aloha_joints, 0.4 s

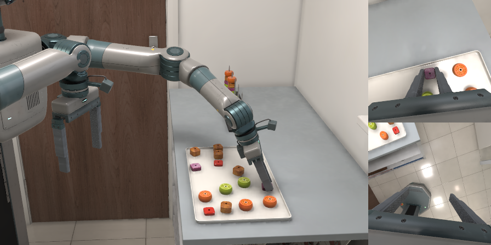R joints 107 44 -87 121 -71 96 -101, 486 -192 1075, 0 0 -100, 0 -100 0, 128. L joints 87 21 -104 57 -106 64 64, 869 244 843, 38 15 -91, 36 -93 0, 33. Torso joints 673. Base. Camera 1161 -1058 1644, -37 83 -41, 91 41 0
[1.523, 0.375, -1.813, 0.992, -1.851, 1.118, 1.116, 0.26, 1.871, 0.765, -1.511, 2.118, -1.247, 1.683, -1.763, 1.00, 0.673, 0.000, 0.000, 0.000]

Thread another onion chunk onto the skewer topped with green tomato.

[1.560, 0.395, -1.804, 1.028, -1.838, 1.152, 1.114, 0.24, 1.871, 0.766, -1.511, 2.119, -1.247, 1.683, -1.762, 1.00, 0.673, 0.000, 0.000, 0.000]
